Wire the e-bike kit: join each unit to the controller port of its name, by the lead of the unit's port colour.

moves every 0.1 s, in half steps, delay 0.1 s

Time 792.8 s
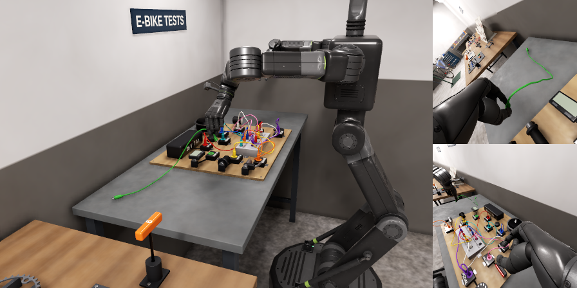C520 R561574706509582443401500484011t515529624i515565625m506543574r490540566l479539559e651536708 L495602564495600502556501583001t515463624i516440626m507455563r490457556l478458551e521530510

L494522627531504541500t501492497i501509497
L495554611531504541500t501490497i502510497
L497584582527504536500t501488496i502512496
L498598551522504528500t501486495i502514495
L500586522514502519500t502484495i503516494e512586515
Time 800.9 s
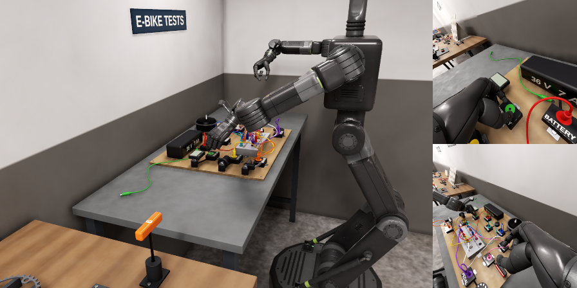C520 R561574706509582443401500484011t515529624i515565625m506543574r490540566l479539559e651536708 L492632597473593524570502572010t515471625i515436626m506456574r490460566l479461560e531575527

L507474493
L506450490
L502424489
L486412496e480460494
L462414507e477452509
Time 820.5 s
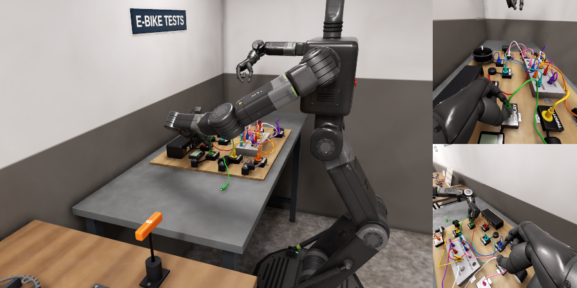C520 R536574694509582443401500484011t515529624i515565625m506543574r490540566l479539559e627536696 L490629598561579502499503400001t515465624i516442626m507455562r490457556l478458551e508577517

L501510498
L501508498
hold
Lt501485495i502516494
Lt501482493i503519492
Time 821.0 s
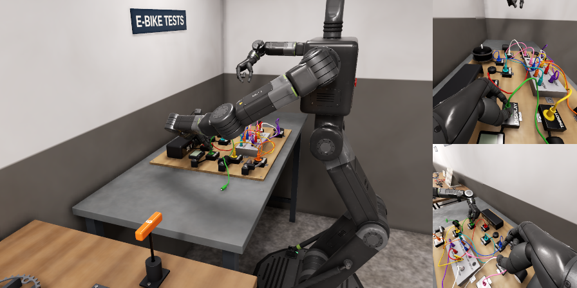C520 R537574694509582443401500484011t515529624i515565625m506543574r490540566l479539559e627536696 L490630598561579502499503400001t516465624i516442625m507455562r490457556l478458551e508578518

Lt502479492i504521491
Lt502476490i505524489
Lt502473488i505527487
Lt503471486i506529485
L502504497t503469485i506531483
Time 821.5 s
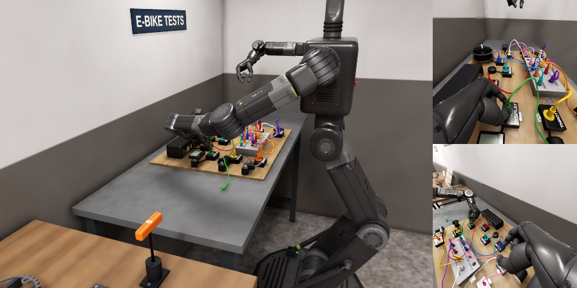C520 R536574694509582443401500484011t515529624i515565625m506543574r490540566l479539559e626536696 L489630598561579502499503400000t515464624i516443625m507455562r490457556l478458551e508578518

L502506497i506532483
L500510496
L500512496
L502514494
L503512495
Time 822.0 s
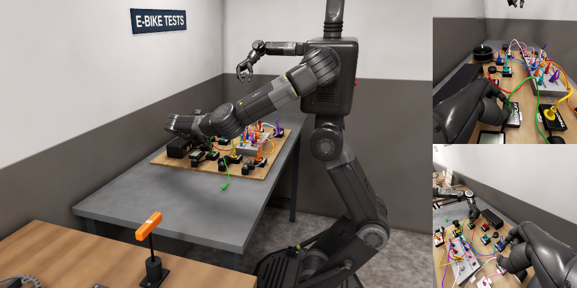C520 R537574694509582443401499484011t515529624i515565625m506543574r490540566l479539559e626536696 L489631598561579502499504400000t516463624i516442625m507455562r490457556l478458551e508578519

hold
hold
hold
L504514493t503464481i507537478
L504516493t504463480i508538477
L505520492i508538476
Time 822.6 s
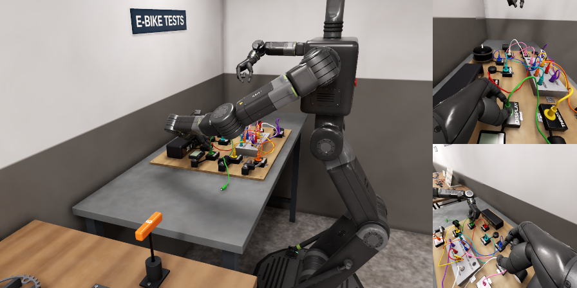C520 R537574694509582443401500484011t515529624i515565625m506543574r490540566l479539559e626536696 L489631598561579502499504400000t516463624i516442625m507455562r490457556l478458551e509578519

L505520492
hold
Lt504463479
hold
hold
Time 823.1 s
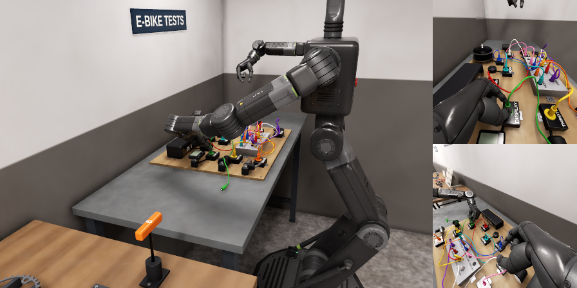C520 R537574694509582443401499484011t515529624i515565625m506543574r490540566l479539559e626536696 L489631598561579503499504400000t517462623i516442625m507455562r490457556l478458551e509578519

L505518492
Lt503465481
hold
hold
L505512492t502470485i507535481
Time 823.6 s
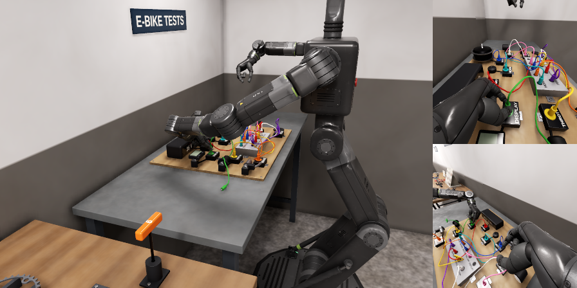C520 R537574694509582443401499484011t515529624i515565625m506543574r490540566l479539559e626536696 L489632598561579503499505400000t518461623i516441626m507455562r490457556l478458551e509578519

L504506493t500487495i502516494
L506500494t500501500i500499500
L506496494
L505496496t500501500i500499500
L502494497500500504500t500502500i500499500
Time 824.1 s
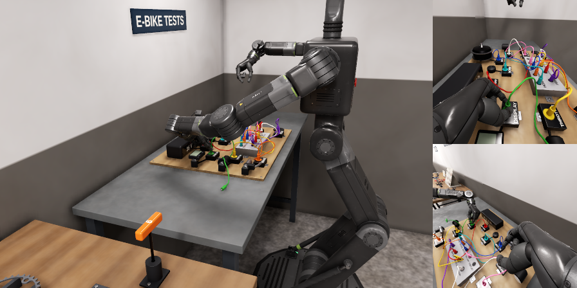C520 R536574694509582443401500484011t515529624i515565625m506543574r490540566l479539559e626536696 L490631598561579502498503400002t517464623i516438626m507455562r490457556l478458551e509579518

L506488499498498522500t501503500i500498500e492490464
L510480499495498542500i500498499e488482438
L514476500496498554500t500502500m500500502r500501501l500501501
L516478498497500553500t498502501r500500503
L513484499499500535500t498502501m500501507r500501504l501502505
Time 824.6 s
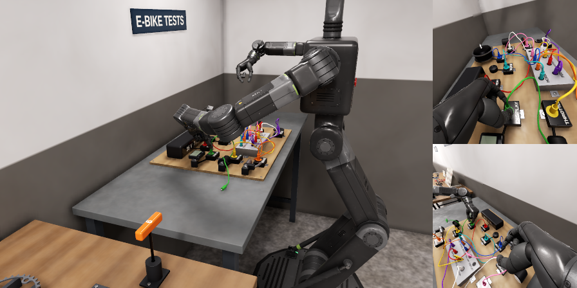C520 R537574694509582443401500484011t515529624i515565625m506543574r490540566l479539559e627536696 L491628598534594499499500400007t517467624i516436625m507455564r490458557l478459552e507575505

Lt498502501m500503506r500503504l501501503
Li500501500m500501507r500502506l501501506
L499498497500500500500m499499504r500500504
Lt499500500m499499504r500500504l500501504
Lm500500502l500500502
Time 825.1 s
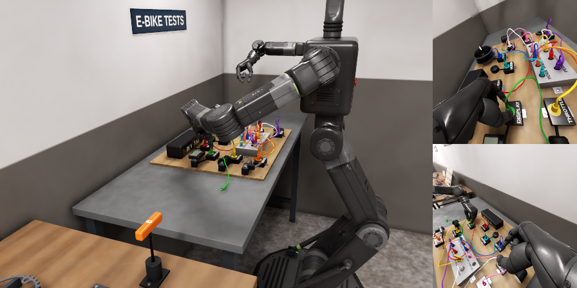C520 R536574694509582443401500484011t515529624i515565625m506543574r490540566l479539559e626536696 L491627598527596499499499400008t515469625i516437625m506456572r490459564l479461559e506574503

Lm500500502
L501498498t500495500i500503500r500500501
L500496500m500500501
Lt500495500i500504500
Lt500496500i500504500
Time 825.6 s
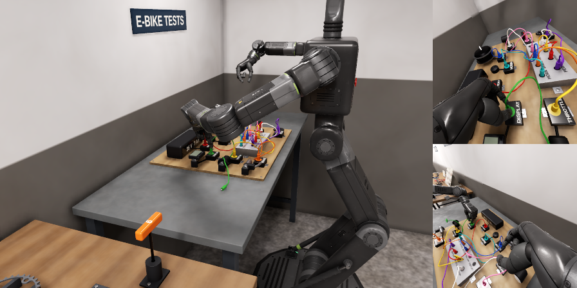C520 R537574694509582443401500484011t515529624i515565625m506543574r490540566l479539559e626536696 L491627598527596499499499400002t515465625i516440625m506456574r490460566l478461560e506574504

Li500504500
Lt500498499i500501499
Lt500493498i501506498m500500498r500500499l501500499
Lt501488496i502511496m500500497r500500497l501500497
Lt501488496m500500497
Lm500500497r500500497l501500497
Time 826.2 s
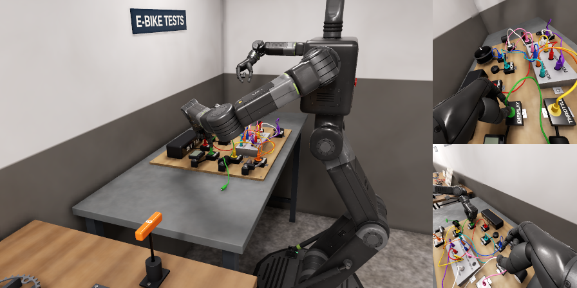C520 R536574694509582443401500484011t515529624i515565625m506543574r490540566l479539559e626536696 L491627598527596499499499400000t515460624i516444624m506456572r490460564l479461557e506574504

Lt501489496m500500497r500500497l500500498
L502502497i502510496m500500497r500500497l500500498
L499506497t501488496i502511496m500500497r500500497l500500498
L499510497m500500497r500500497l500499498
L500510496i501512496m500500497l500499498
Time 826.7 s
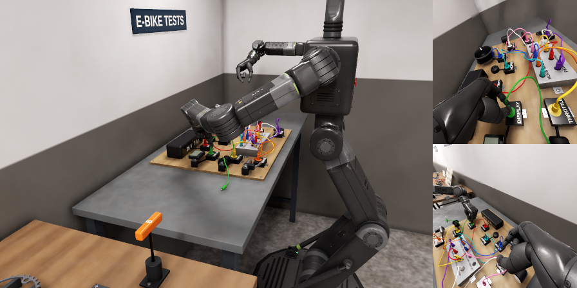C520 R537574694509582443401499484011t515529624i515565625m506543574r490540566l479539559e626536696 L491627599527596499499500400000t516460624i517444624m506456567r490460559l479460554e506574504

Lm500500497r500499498l500499498
Lm500500497l500499498
hold
Lm500499498r499499499l500499499
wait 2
L500510493r500499499
L498510492
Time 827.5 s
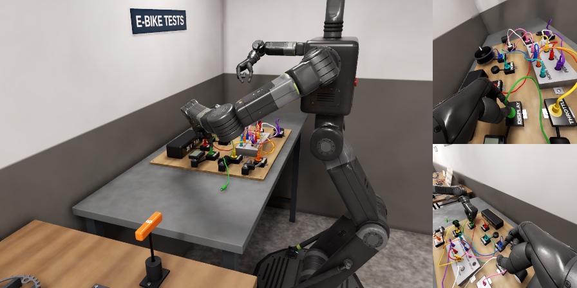C520 R537574694509582443401499484011t515529624i515565625m506543574r490540566l479539559e626536696 L491627599527596500499500400000t515460624i516445625m507455563r490458557l478458551e506574504

L498514489
L499518490
L499522490
L501524491
L500524493
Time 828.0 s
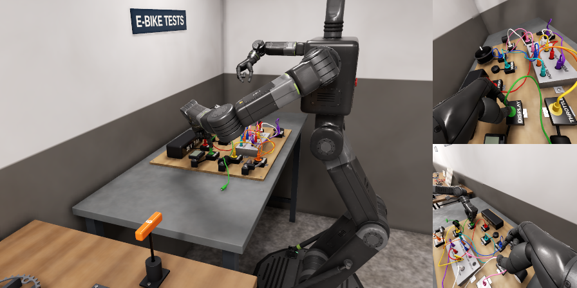C520 R537574694509582443401499484011t515529624i515565625m506543574r490540566l479539559e626536696 L491629598527596500499500400000t516457623i517447624m507455563r490458556l478458551e507575504

L499522494
L499514497t500494498i501505498r500499499
L502510497i501506498
L500506496t500494498i501506498
Lt500495498i501505498
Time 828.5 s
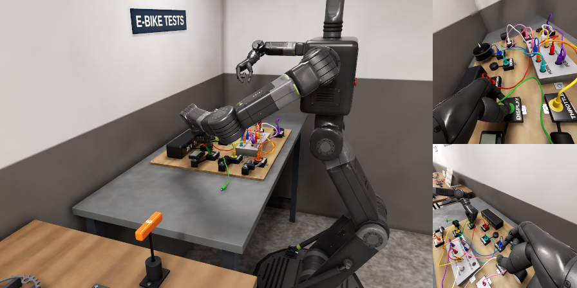C520 R536574694509582443401500484011t515529624i515565625m506543574r490540566l479539559e626536696 L490632597527596499499499400000t516457623i517446624m507455562r490457556l478458551e507576504

L500504496t500496499i501504499
Lt499497499i500503499m500500502r500500501
Lt499498499l501501501
L502502497i500502499m500501503r500501502l501501502
Lt500499500i500501500m500501504r500501503l501501502
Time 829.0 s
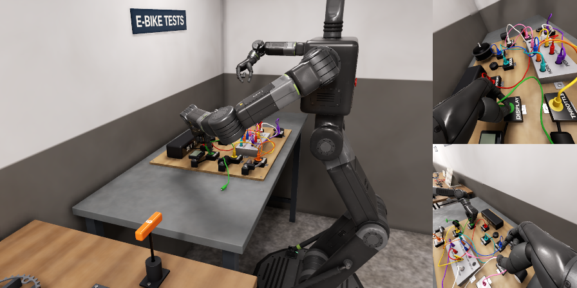C520 R537574694509582443401500484011t515529624i515565625m506543574r490540566l479539559e626536696 L490632597527596499499500400000t516458623i516446625m507455563r490457557l478459552e507576504

Lm500501504r500501503l500501502
Lt500496499i501504499
hold
Lt500498499i500503499
Lt500499500i500501500m500500502l501500501
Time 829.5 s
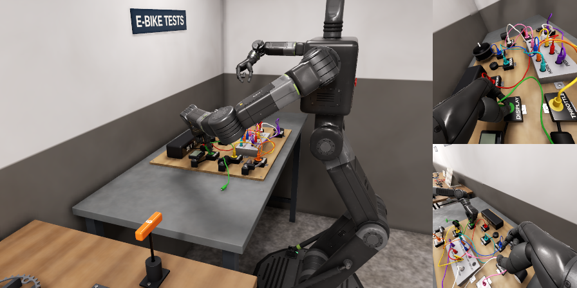C520 R536574694509582443401500484011t515529624i515565625m506543574r490540566l479539559e626536696 L490632597527596499499500400000t516457623i517445625m507456566r490458560l478460554e507576504

L502500497t499500500m500500503r500500501
L503498495i500501500m500500504r500501502l501500502
Lt499504500i499499500m499500507r500501505l500501504
L505498496t500504501m499499509r500501505l500501504
L504498498m499500506r500501503
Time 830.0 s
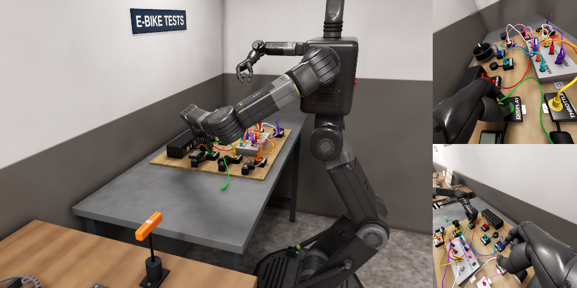C520 R536574694509582443401500484011t515529624i515565625m506543574r490540566l479539559e626536696 L491632597527596499499500400000t515460624i516444625m506457571r490459563l479461557e507576504

Lm500499506r500500502
L502500497l500500501
L501498498
Lm500500502
Lm500500501
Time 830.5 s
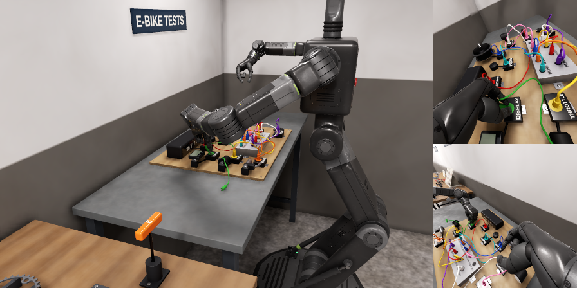C520 R536574694509582443401500484011t515529624i515565625m506543574r490540566l479539559e626536696 L490631597527596499499500400000t515462625i516443626m506456577r490460566l479461560e507576504

L502500497500500500500i500501500
hold
Lt500504499i501497500
Li501497500
Lt500505499
Lt499505500i501497500
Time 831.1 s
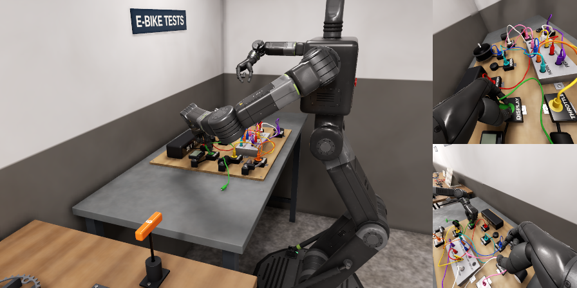C520 R537574694509582443401500484011t515529624i515565625m506543574r490540566l479539559e626536696 L490631597527596499499500400003t515466624i517440626m506456577r490460566l479461560e507576504

Li501497500
L502500497m500501500
Li501497500
Li501497500
Li501497500
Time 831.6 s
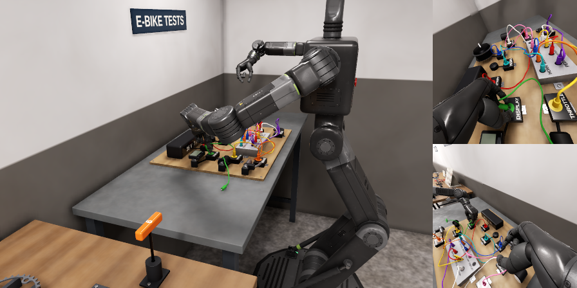C520 R536574694509582443401500484011t515529624i515565625m506543574r490540566l479539559e626536696 L491632597527596499499499400008t514470624i518436626m506457577r490460566l479461560e507576504

Li501497500
Li502499500
hold
hold
L501500498501500510500
L500502500501500520500
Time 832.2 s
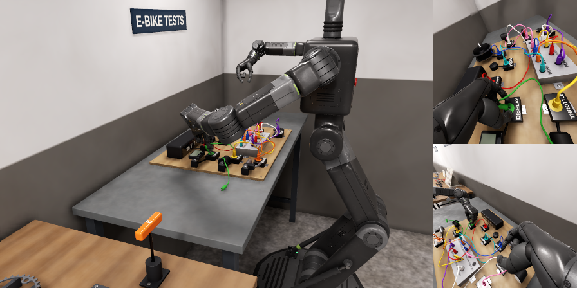C520 R536574694509582443401500484011t515529624i515565625m506543574r490540566l479539559e626536696 L490632597525597499499499400009t514470624i521434626m506457577r490460566l479461560e507576503

L499502502502500527500
L499500502500500529500
L499500502500500529500
L500500500500500529500
L500502500502500527500
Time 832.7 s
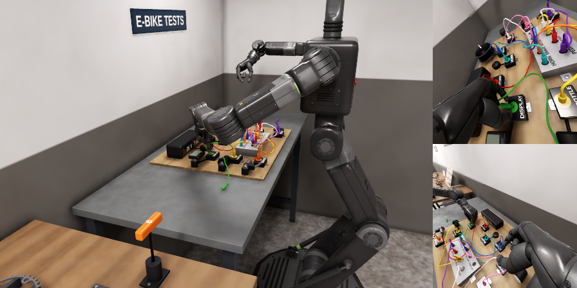C520 R537574694509582443401500484011t515529624i515565625m506543574r490540566l479539559e626536696 L489632598500600500499500400009t514470624i521434626m506457577r490460566l479461560e507575500

L499502502502500527500
L499502502500500526500
L499500502500500526500
L498500499500500519500
hold
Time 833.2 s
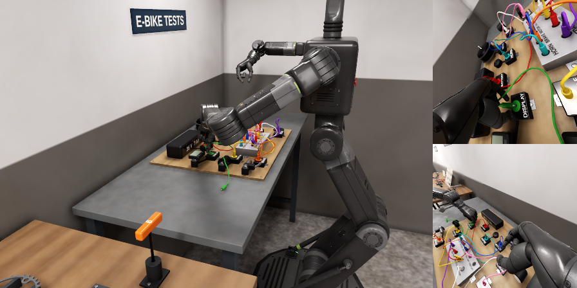C520 R537574694509582443401500484011t515529624i515565625m506543574r490540566l479539559e626536696 L488633599481598500500500400009t514470624i521434626m506457577r490460566l479461560e508576498

hold
hold
hold
Lt501493500i501503500
Li501505499
Lt501493499i501505499
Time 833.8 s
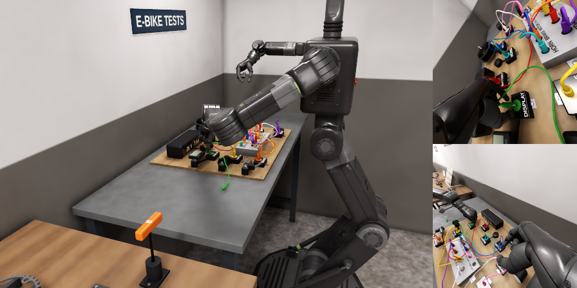C520 R536574694509582443401500484011t515529624i515565625m506543574r490540566l479539559e626536696 L487633599481598500500500400005t515467624i521436626m506457577r490460566l479461560e508576498

Lt501491498i500505499
Lt501491498i500505499
Lt501491498
Lt501490498
Lt501489497
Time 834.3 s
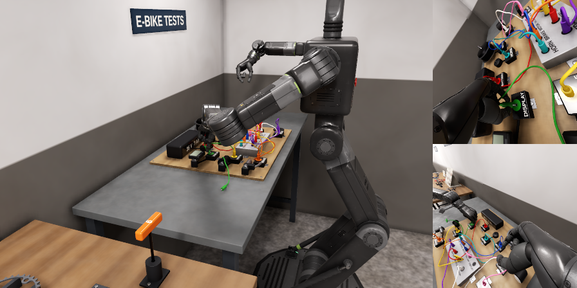C520 R536574694509582443401500484011t515529624i515565625m506543574r490540566l479539559e626536696 L487633599481598500500500400000t515460624i522438625m506457577r490460566l479461560e508576498

Lt501488496i499506498
L501498498t502489496
hold
hold
hold
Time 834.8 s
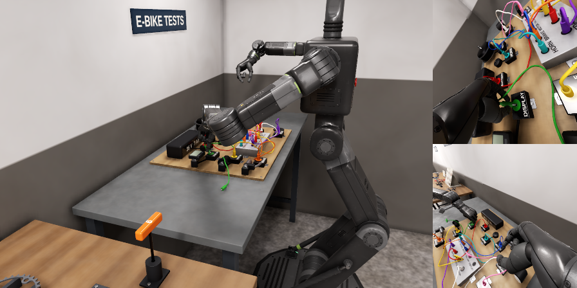C520 R537574694509582443401500484011t515529624i515565625m506543574r490540566l479539559e626536696 L488633599481598500500500400000t514458624i522437626m506457577r490460566l479461560e508576498

Lm499502497r499500497l500500497
Lm499501496
hold
Lm500501496r500501498l501501498
Lr500501498
Lm500500496l501501498
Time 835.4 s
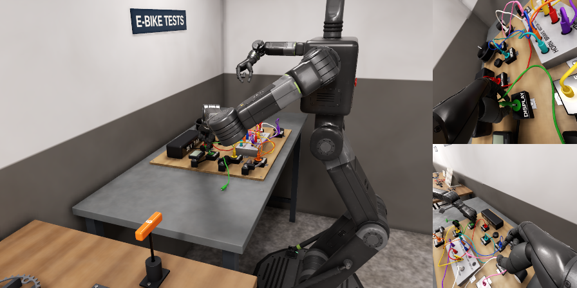C520 R536574694509582443401500484011t515529624i515565625m506543574r490540566l479539559e626536696 L487633599481598500500500400000t514458624i522437626m505458572r490461562l479462556e508576498

Lm500500496r500501498
hold
hold
L502500497
L502500497501500498500
L503498495502500494500
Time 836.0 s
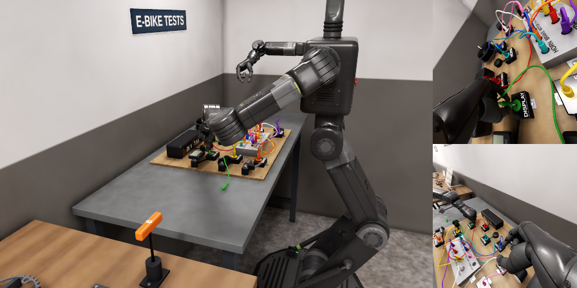C520 R536574694509582443401500484011t515529624i515565625m506543574r490540566l479539559e626536696 L488633599481598500500500400000t514458624i522437626m505458568r490462561l479462555e508576498

L503498495500500488500
L503496495501500484500
L503496495500500481500
L504494493500500481500
L504494493500500481500
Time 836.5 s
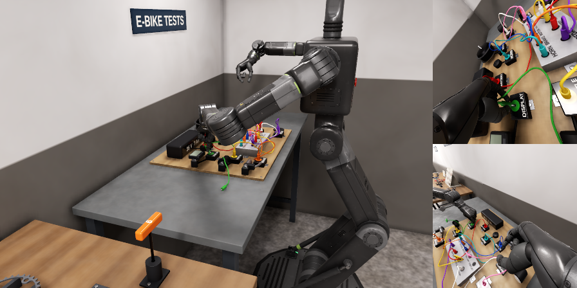C520 R536574694509582443401500484011t515529624i515565625m506543574r490540566l479539559e626536696 L489633598494600500500500400000t513456623i522437625m505458568r490462561l479462555e508575498

L503496495500500481500
L502498494500500478500m500501497r500501498e495494508
L502498494500500478500
L502498494501500484500
Lm500501498
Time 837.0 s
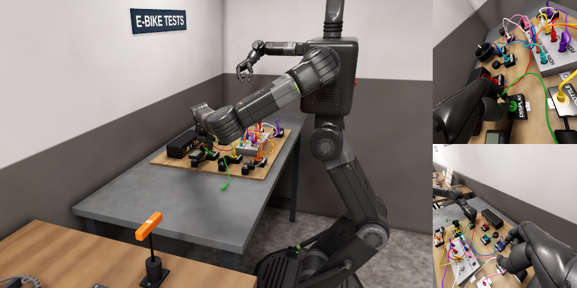C520 R536574694509582443401500484011t515529624i515565625m506543574r490540566l479539559e626536696 L490632597509600500499500400000t515451621i522441624m505459565r490462559l479462554e507575500

hold
hold
hold
hold
hold
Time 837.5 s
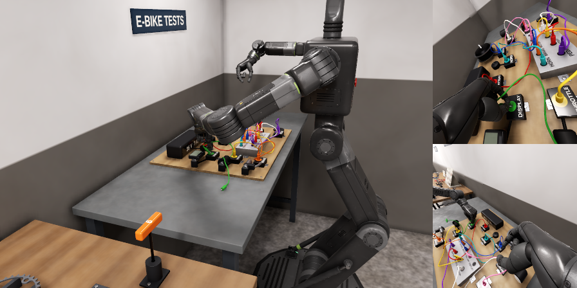C520 R536574694509582443401500484011t515529624i515565625m506543574r490540566l479539559e626536696 L490632597511599500500501400000t515451621i522441624m505460564r490462559l479462554e507575500

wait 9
R502496497
hold
hold
Rt500499500i500502500
hold
hold
hold
Lt500514503i497499501m501496511r500498505l500499505
Lt500520503i495494501
Lr500499504
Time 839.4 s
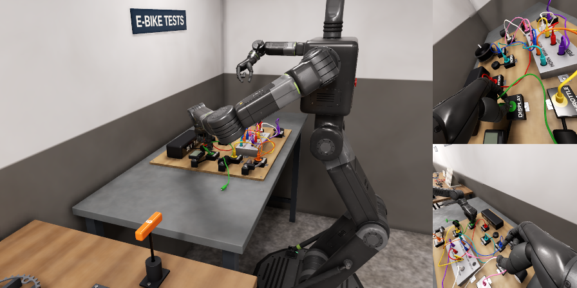C520 R537574694509582443401500484013t515528624i515566625m506543574r490540566l479539559e627536696 L490632597511599500500501400000t516462623i519439625m506457572r490461563l479462558e507575500

Li497496500m500499502
Li498499500r500499502
Lr500499501
Lr500499501
hold
